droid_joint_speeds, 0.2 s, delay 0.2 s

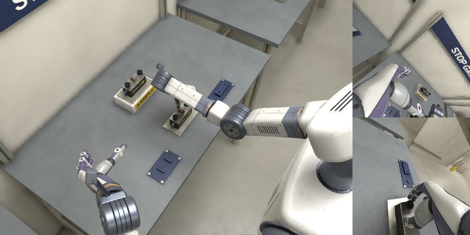R joints 48 -1 4 46 -36 -115 118, 604 -317 74, 0 0 -100, -63 -78 0, 46, tips 9 9 124, 23 70 125, 6 71 126, -10 40 66, -21 39 60. L joints 35 41 -7 127 54 -78 114, 554 183 442, 40 -88 -25, -79 -47 39, 96, tips 15 12 123, 21 -106 124, 4 -106 125, -13 -107 122, -28 -104 102. Torso joints 833. Camera 168 422 1175, 32 -48 -82, -84 -55 0

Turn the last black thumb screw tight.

[-0.01, 0.01, 0.00, 0.02, 0.01, 0.00, -0.02, 0.67, 0.000, 0.000, 0.000, 0.000, 0.000, 0.000, 0.000, 0.000, 0.000, 0.000, 0.000, 0.000, 0.000, 0.000, 0.000, 0.02, -0.01, -0.02, 0.02, -0.02, -0.02, 0.02, 0.00, 0.000, 0.000, 0.000, 0.000, 0.000, 0.000, 0.000, 0.000, 0.000, 0.000, 0.000, 0.000, 0.000, 0.000, 0.000, 0.000]
